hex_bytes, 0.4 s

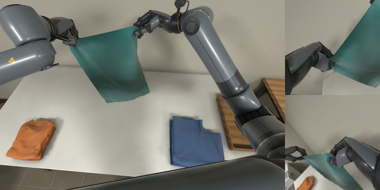R -21 302 491, -86 48 -20, -25 -4 97, 0, tips 18 41 122, 24 58 125, 6 57 124, -13 52 121. L -258 327 452, -9 95 29, -3 29 -96, 0, tips 15 -45 122, 24 -55 124, 6 -57 125, -13 -50 121. Base. Head -9 56. Camera 1670, 0 83 56, 100 0 0

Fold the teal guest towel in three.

800800800800800800FFF800800800800800800800800800800800800800800800800800800FFF800800800800800800800800800800800800800800800800800
